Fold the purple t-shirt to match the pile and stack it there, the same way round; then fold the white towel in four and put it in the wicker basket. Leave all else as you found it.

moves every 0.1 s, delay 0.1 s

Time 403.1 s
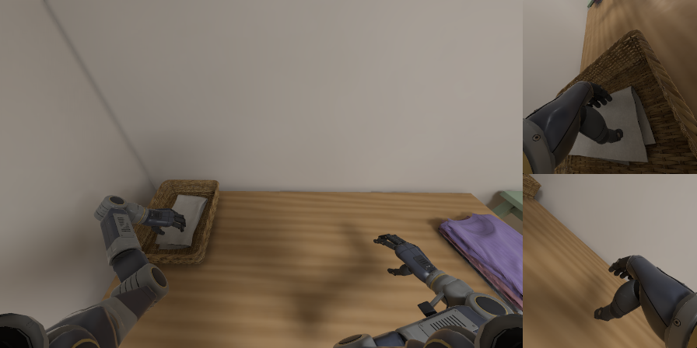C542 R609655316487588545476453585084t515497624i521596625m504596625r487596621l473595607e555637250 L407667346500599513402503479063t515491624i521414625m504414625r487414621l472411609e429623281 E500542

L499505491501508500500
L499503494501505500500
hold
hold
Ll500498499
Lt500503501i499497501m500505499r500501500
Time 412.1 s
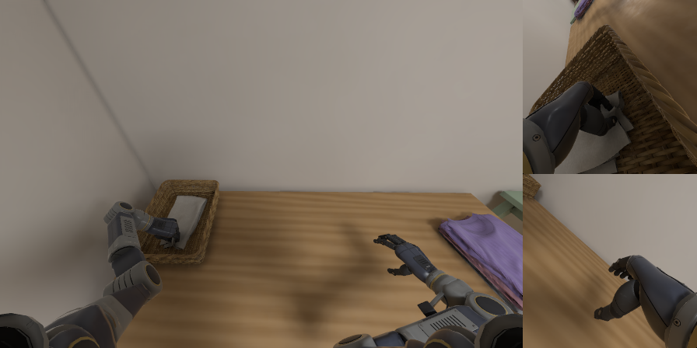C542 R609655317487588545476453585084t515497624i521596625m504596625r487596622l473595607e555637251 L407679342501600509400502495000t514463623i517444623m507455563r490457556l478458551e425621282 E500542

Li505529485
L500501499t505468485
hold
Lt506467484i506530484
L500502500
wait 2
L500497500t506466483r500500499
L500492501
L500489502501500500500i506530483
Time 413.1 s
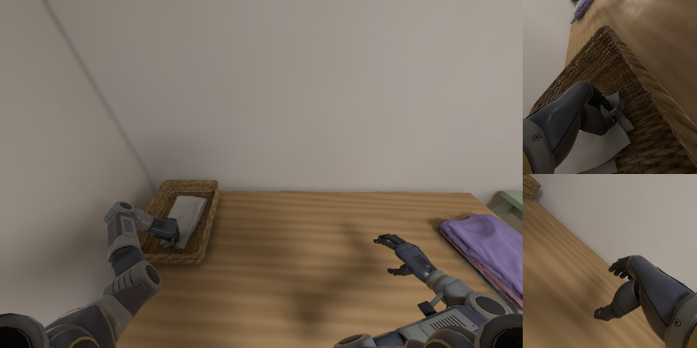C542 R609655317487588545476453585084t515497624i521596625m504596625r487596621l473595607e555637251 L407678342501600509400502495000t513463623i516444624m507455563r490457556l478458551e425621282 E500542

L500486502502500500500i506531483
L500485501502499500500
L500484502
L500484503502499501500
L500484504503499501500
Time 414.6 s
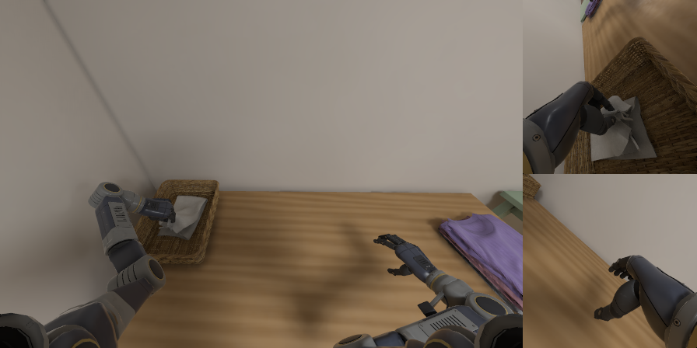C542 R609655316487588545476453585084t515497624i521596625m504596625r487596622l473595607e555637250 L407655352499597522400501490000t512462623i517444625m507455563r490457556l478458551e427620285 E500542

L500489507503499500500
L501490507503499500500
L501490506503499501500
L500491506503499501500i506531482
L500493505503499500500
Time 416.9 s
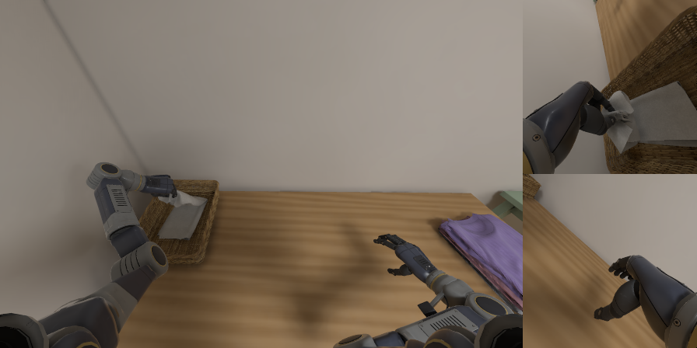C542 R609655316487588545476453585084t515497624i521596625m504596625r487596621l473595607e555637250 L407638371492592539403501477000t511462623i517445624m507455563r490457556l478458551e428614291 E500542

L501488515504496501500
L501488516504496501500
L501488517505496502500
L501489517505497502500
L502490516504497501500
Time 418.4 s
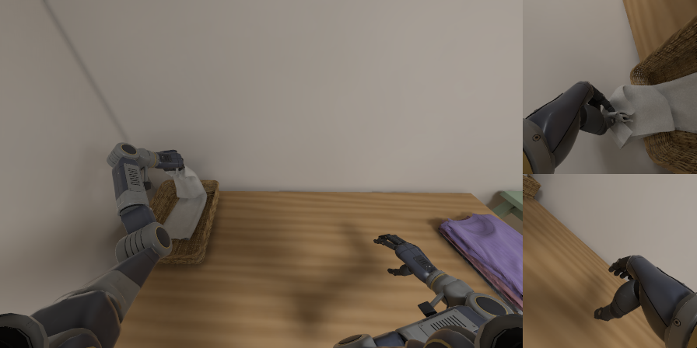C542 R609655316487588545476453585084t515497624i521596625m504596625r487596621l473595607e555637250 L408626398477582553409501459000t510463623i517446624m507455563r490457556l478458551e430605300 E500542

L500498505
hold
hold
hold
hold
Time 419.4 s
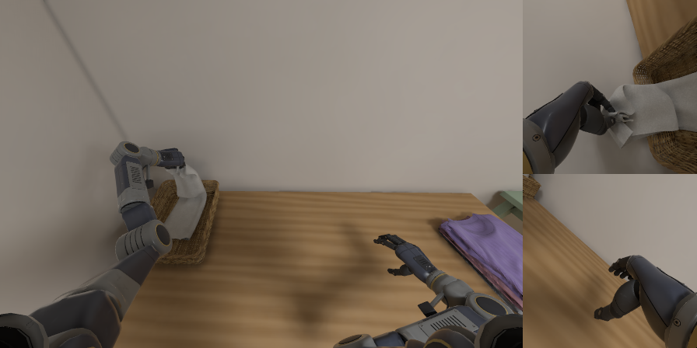C542 R609655316487588545476453585084t515497624i521596625m504596625r487596622l473595607e555637250 L408625401476581554410501457000t510463623i517446624m507455563r490457556l478458551e430604301 E500542

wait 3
L500497500
L501495502
L501493503501500500500
L501492503
L500492503501499500500
L500492503
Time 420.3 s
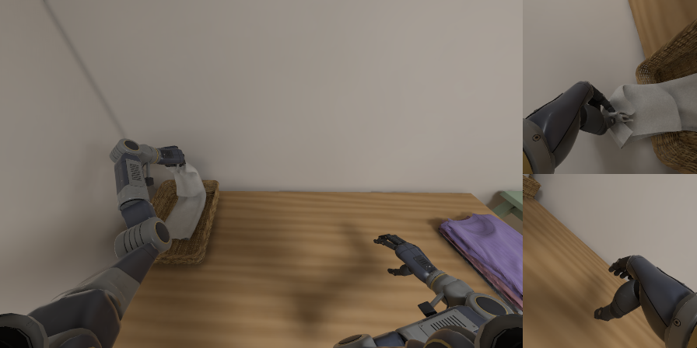C542 R609655316487588545476453585084t515497624i521596625m504596625r487596621l473595607e555637250 L409623402476580554409501458000t510463623i517446624m507455563r490457556l478458551e430602302 E500542

L501492503502499501500
L501492504
L501494503
L500494502
L500497500
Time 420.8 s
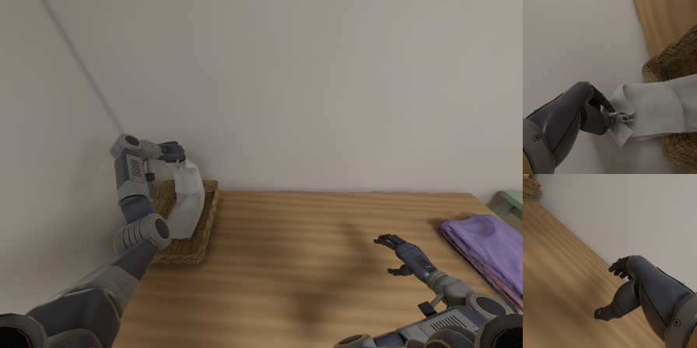C542 R609655316487588545476453585084t515497624i521596625m504596625r487596622l473595607e555637250 L409619405474579556410502456000t510463623i517446624m507455563r490457556l478458551e430600303 E500542

hold
hold
hold
hold
L501498498
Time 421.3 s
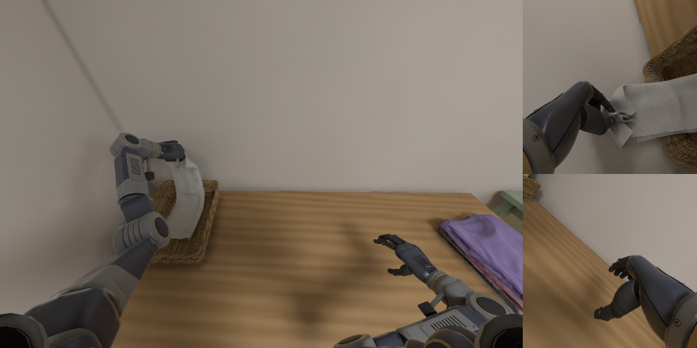C542 R609655316487588545476453585084t515497624i521596625m504596625r487596622l473595607e555637250 L409619405474579555410501456000t510463623i517446624m507455563r490457556l478458551e430599304 E500542

hold
hold
hold
L500501500
L500503502
L499503503
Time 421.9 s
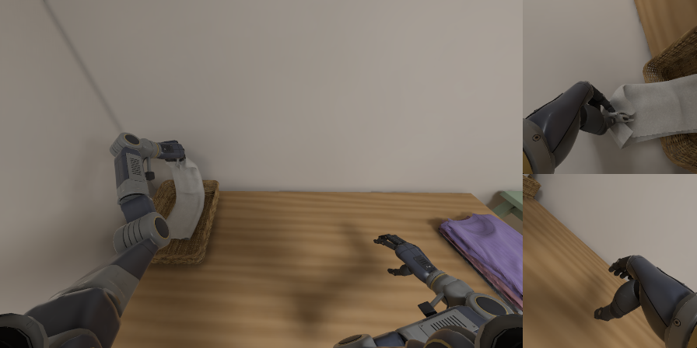C542 R609655316487588545476453585084t515497624i521596625m504596625r487596622l473595607e555637250 L409619405474579555410501456000t510463623i517446624m507455563r490457556l478458551e430600304 E500542

L499503503501500500500
L500504501
L500505500
L500505500
L500505500
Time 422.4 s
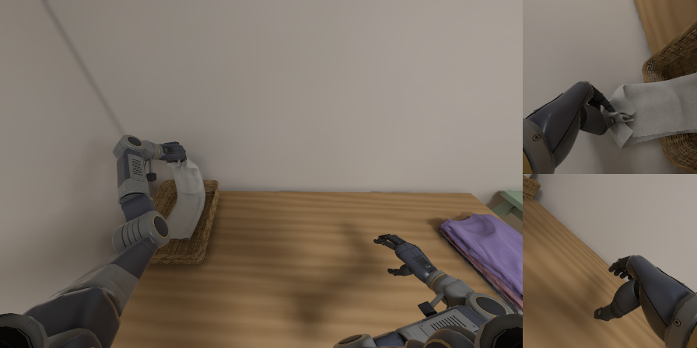C542 R609655316487588545476453585084t515497624i521596625m504596625r487596621l473595607e555637250 L409622407475579556410502456000t510463623i517446624m507455563r490457556l478458551e430599304 E500542

L500505499
L500505497499501500500
L500504493498501500500
L500504489498502499500
L500504484498502499500
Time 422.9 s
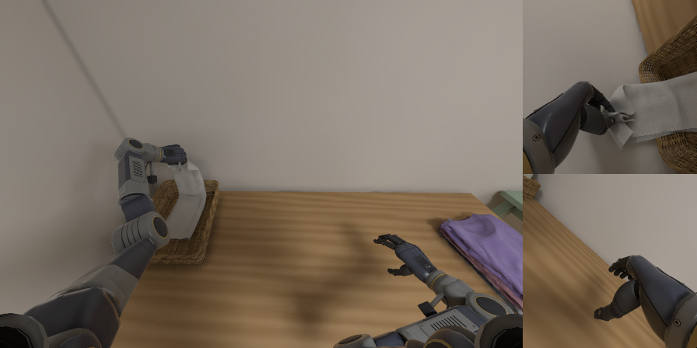C542 R609655316487588545476453585084t515497624i521596625m504596625r487596622l473595607e555637250 L409625406475580555410501457000t510463623i517446624m507455563r490457556l478458551e429600303 E500542

L499504482498502499500
L499505481497502499500
L498506482497503499500
L498506482497503498500
L499507482496503498500e501504497
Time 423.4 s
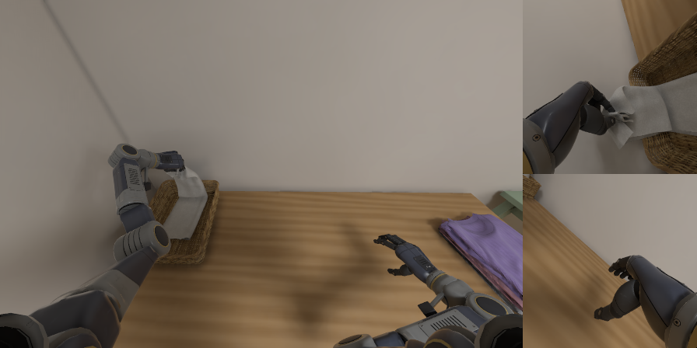C542 R609655316487588545476453585084t515497624i521596625m504596625r487596622l473595607e555637250 L408628397479583552408501461000t510463623i517446624m507455563r490457556l478458551e429605300 E500542

L499508483496504499500
L499509483496504499500
L498509482496504499500
L499509482497504499500
L499510483496504499500t509465483
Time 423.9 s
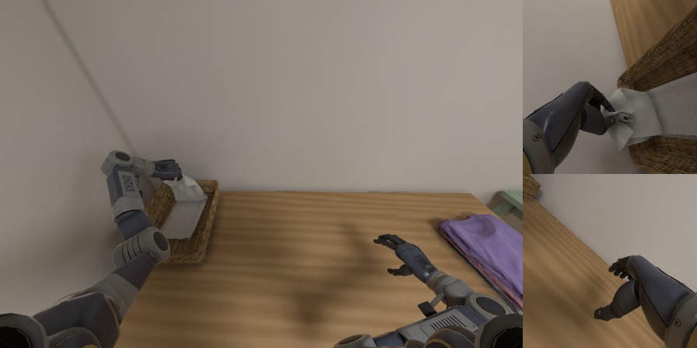C542 R609655316487588545476453585084t515497624i521596625m504596625r487596622l473595607e555637250 L408633388485587548405501467000t510463623i517446624m507455563r490457556l478458551e429608298 E500542

L499510483495504498500
L499510484495504498500i506531482
L499511484496503499500
L499511485496503499500
L499511485496503499500
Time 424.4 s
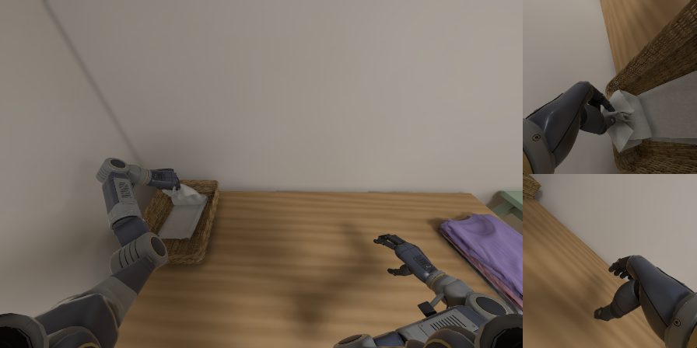C542 R609655316487588545476453585084t515497624i521596625m504596625r487596622l473595607e555637250 L407639379490590542403502474000t510463623i517445625m507455563r490457556l478458551e428611295 E500542

L499510486496503499500
L500510487496503499500
L500510488497503499500
L499510488497503500500
L499509489497503500500
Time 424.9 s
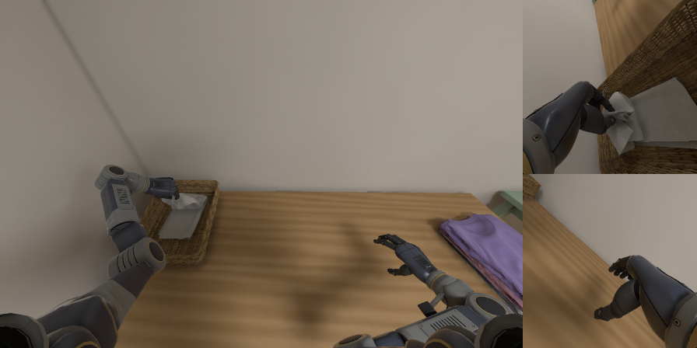C542 R609655316487588545476453585084t515497624i521596625m504596625r487596622l473595607e555637250 L407646372494593536402502479000t511462623i517445625m507455563r490457556l478458551e426612293 E500542

L500508491498502499500
L500504494499501499500
hold
hold
hold
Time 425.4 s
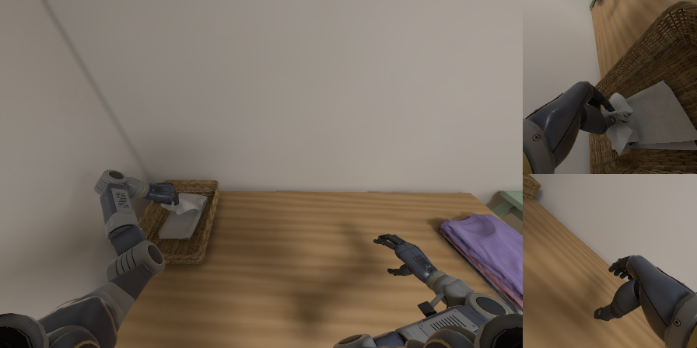C542 R609655316487588545476453585084t515497624i521596625m504596625r487596622l473595607e555637250 L407649369496594533402502482000t511462623i517445625m507455563r490457556l478458551e426613291 E500542

hold
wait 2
L500502497499501500500
L500505494498501500500
L500507493498501500500
L500508492498501500500
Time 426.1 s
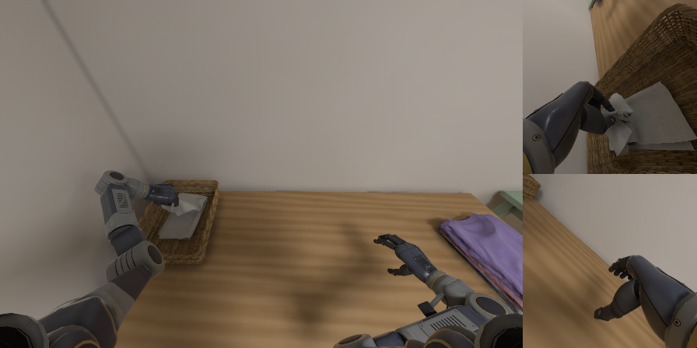C542 R609655316487588545476453585084t515497624i521596625m504596625r487596622l473595607e555637250 L407651367496595531401502483000t511462623i517445625m507455563r490457556l478458551e426613291 E500542

L500509492498502500500
L500510491497502500500
L499511491497502500500
L499511491497502500500
L500511491496502499500
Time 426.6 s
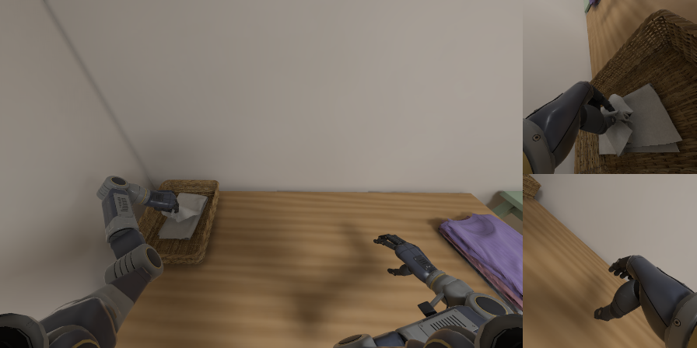C542 R609655316487588545476453585084t515497624i521596625m504596625r487596622l473595607e555637250 L406657363498596526401501486000t511462623i517445625m507455563r490457556l478458551e425615290 E500542

L500512490496502499500
L499512490497502500500
L499512490497502500500
L499512490496502500500
L499512490496502500500
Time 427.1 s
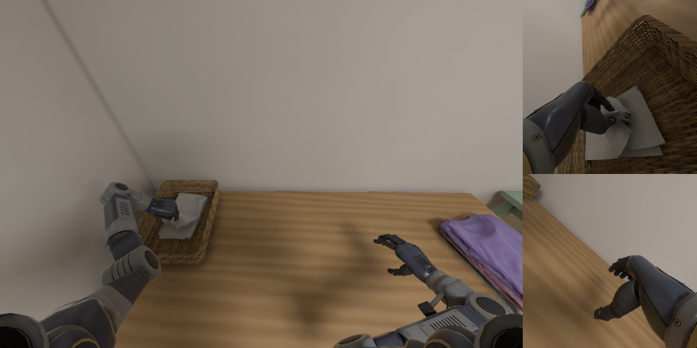C542 R609655316487588545476453585084t515497624i521596625m504596625r487596621l473595607e555637250 L406664358499598519401501489000t511462623i517444625m507455563r490457556l478458551e424615289 E500542

L499512491497502500500
L500512491497502499500
L500511491497502499500i506533481
L499510492497502500500
L499510494497502500500
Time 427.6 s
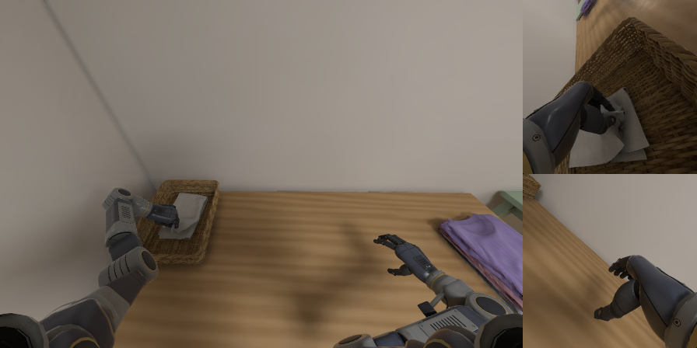C542 R609655316487588545476453585084t515497624i521596625m504596625r487596621l473595607e555637250 L406671353501599513400502493000t511462623i517444625m507455563r490457556l478458551e423615288 E500542

L500509495498502500500t508465482
L500508495498501500500
L500508495498501500500
hold
hold
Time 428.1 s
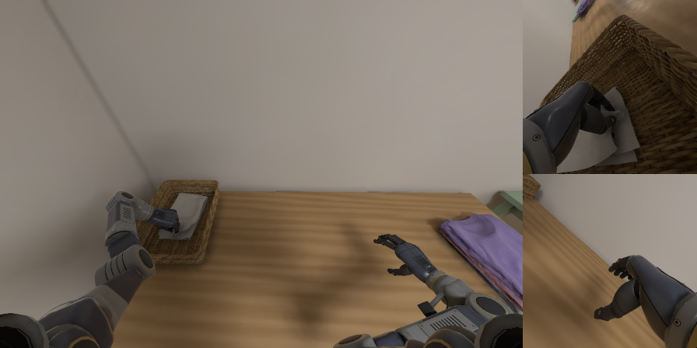C542 R609655316487588545476453585084t515497624i521596625m504596625r487596622l473595607e555637250 L405676351501600509400502495000t512462623i517444625m507455563r490457556l478458551e421613289 E500542

hold
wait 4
L501497499
L501494500
L501491501501499500500
L501488502
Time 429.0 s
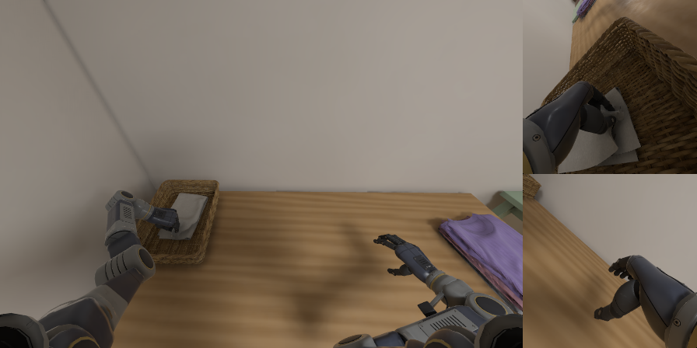C542 R609655316487588545476453585084t515497624i521596625m504596625r487596622l473595607e555637250 L405674351501600509400502495000t512462623i517444625m507455563r490457556l478458551e421613289 E500542

L501487502
L501486503501500500500
L501486503
L501487502501500500500
L501489502
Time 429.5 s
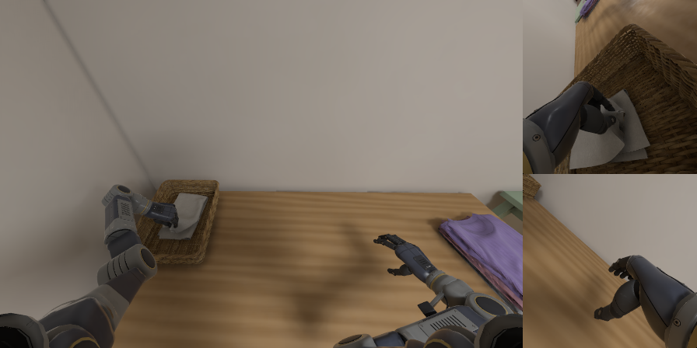C542 R609655316487588545476453585084t515497624i521596625m504596625r487596622l473595607e555637250 L406667353501599511400502494000t512462623i517444625m507455563r490457556l478458551e422614289 E500542

L501492501501499500500
L501495500
hold
L500499499
hold
L500498499
L500495500500501500500
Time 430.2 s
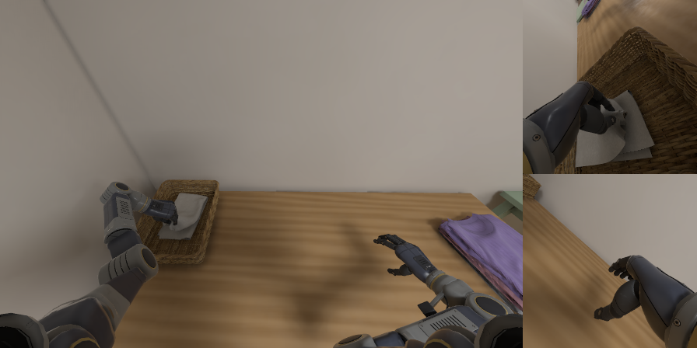C542 R609655316487588545476453585084t515497624i521596625m504596625r487596621l473595607e555637250 L406664354501599512400502493000t511462623i517444625m507455563r490457556l478458551e423614289 E500542

L500491501501501500500
L500488502
L500488502
L500490501
L500493501t508466483
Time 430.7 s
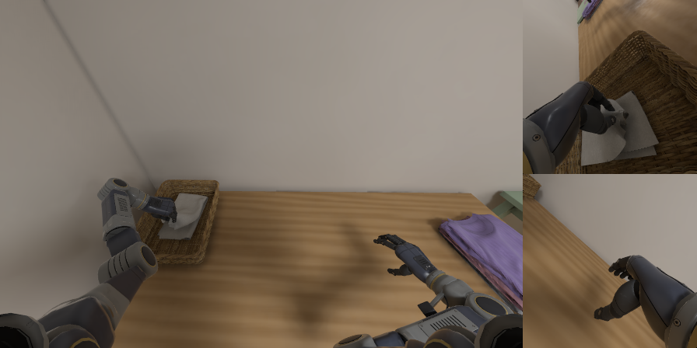C542 R609655316487588545476453585084t515497624i521596625m504596625r487596621l473595607e555637250 L406660355501599513400502494000t511462623i517444625m507455563r490457556l478458551e422613290 E500542

L500496500t506475489i504523488m500500502r500501502l500501501
Lt504495498i500504497m500501507r500502506l501502505
Lt504510501i499490500m500503508r500501506l501501506
Lt504512501i498489501m500500508r500501507l501502507
Lt504512501i499490501r500501505
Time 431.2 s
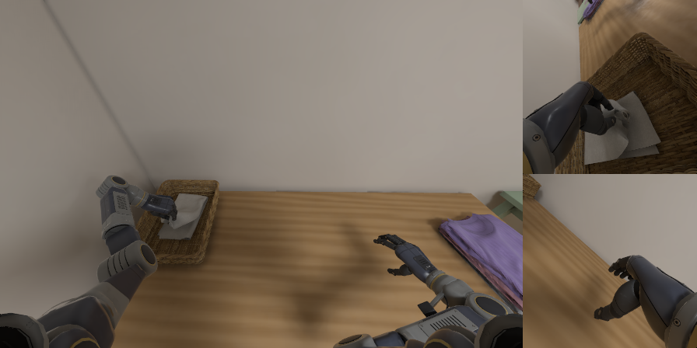C542 R609655316487588545476453585084t515497624i521596625m504596625r487596622l473595607e555637250 L406658356501599513400502494001t512465624i516440625m507457569r490459561l478460555e422612291 E500542

Lt501505500i499495500m500500502
Lt500501500i500499500m500500502
Lt499502500i500498500
Lt499509500i500491500
hold
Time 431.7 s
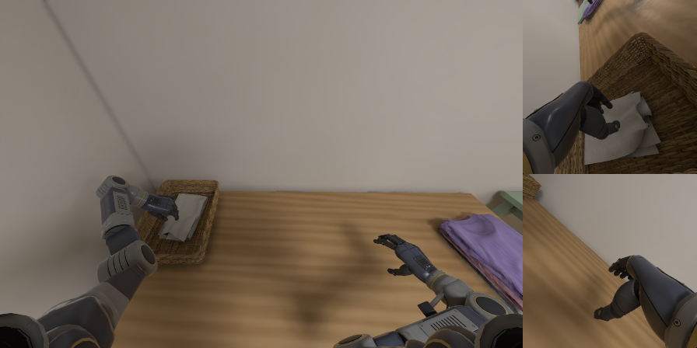C542 R609655316487588545476453585084t515497624i521596625m504596625r487596621l473595607e555637250 L406658356501599513400502494017t515475624i515431625m507457574r490460566l479461559e422612291 E500542

Lt500506500
hold
hold
Lt500503500i500497500
Lt500506500i500495500
Lt500505500
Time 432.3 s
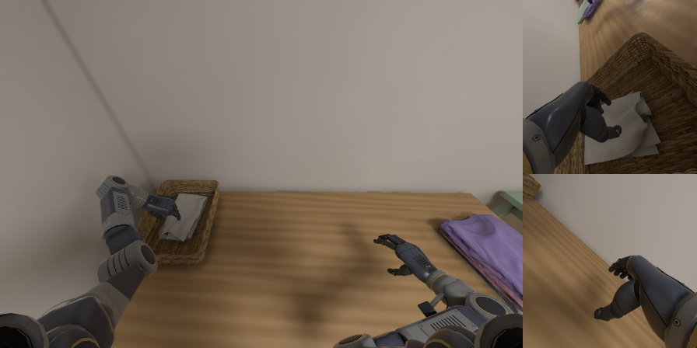C542 R609655316487588545476453585084t515497624i521596625m504596625r487596621l473595607e555637250 L406658356501599513400502494032t515485624i515421625m507457575r490460566l479461559e422612291 E500542

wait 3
Lt500503500i500497500
L501497498
L501495497
L501494496
L500493495
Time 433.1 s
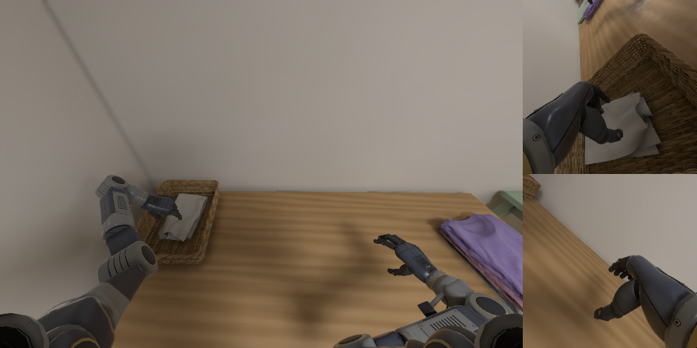C542 R609655316487588545476453585084t515497624i521596625m504596625r487596621l473595607e555637250 L406657355501599513400502494041t515492624i515415625m507457575r490460566l479461559e422612291 E500542

L500495496
hold
hold
hold
L502499498500496499500t500501500i500499500
L505499496501492498500t500503500i500497500
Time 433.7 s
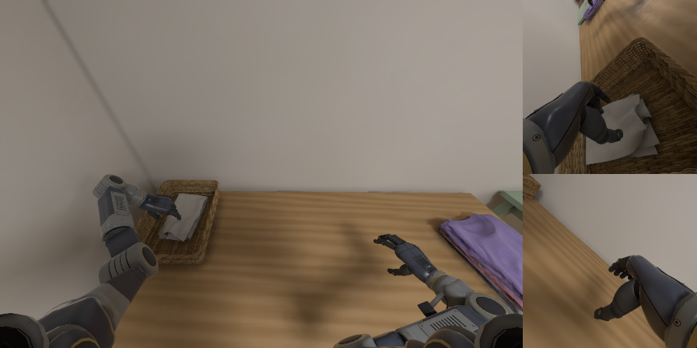C542 R609655316487588545476453585084t515497624i521596625m504596625r487596622l473595607e555637250 L406656354501599513400502494041t515492624i515415625m507457575r490460566l479461559e423613290 E500542

L506500494501490497500
L506500494501489497500t500504500i500496500
L506499494502488497500
L506500494502487497500t500504500i500496500
L507500495502486496500i500498500
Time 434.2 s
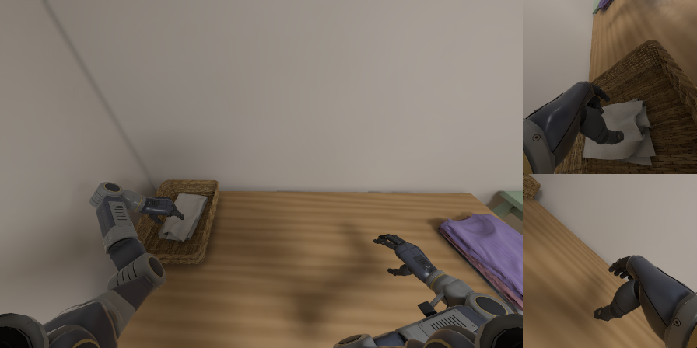C542 R609655316487588545476453585084t515497624i521596625m504596625r487596621l473595607e555637250 L409656352503599515403507475048t515496624i515410625m507457575r490460566l479461559e428620285 E500542

L507500495502485496500t500504500i500496500
L506500494502484496500
L505500494502484495500t500504500i500496500
L504501495502483495500
L504501496502482495500t500504500i500496500
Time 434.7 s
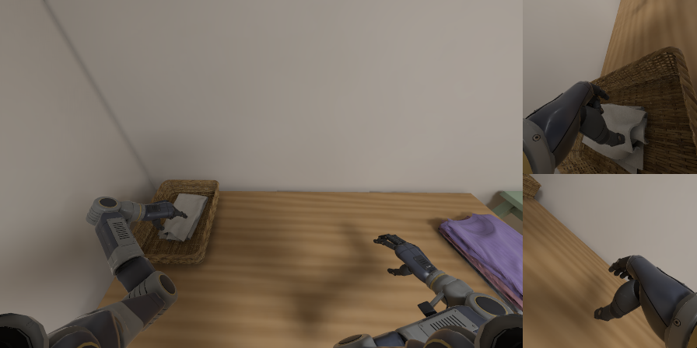C542 R609655316487588545476453585084t515497624i521596625m504596625r487596622l473595607e555637250 L412656350506598520415515449056t515501624i515405625m507457575r490460566l479461559e436627277 E500542

L503501496502482496500
L502501496503483496500t500504500i500497500
L502502497503483495500
L501503498503483496500
L500507499503484497500
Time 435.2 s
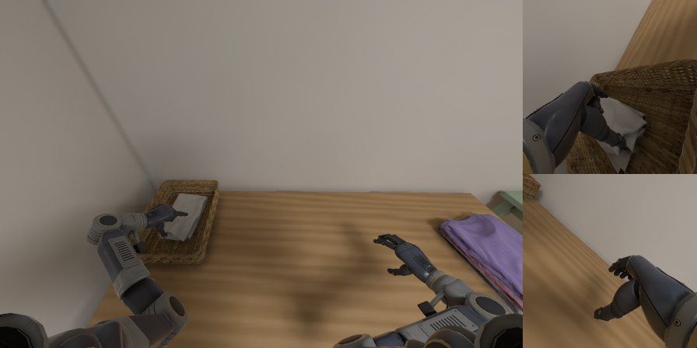C542 R609655316487588545476453585084t515497624i521596625m504596625r487596621l473595607e555637250 L414657348507596526439525425065t514508624i515399625m507457575r490460566l479461559e443633266 E500542

L499512499504485497500
L498517498504486497500
L498519498503487497500
L498517499503490498500
L499515499502493499500
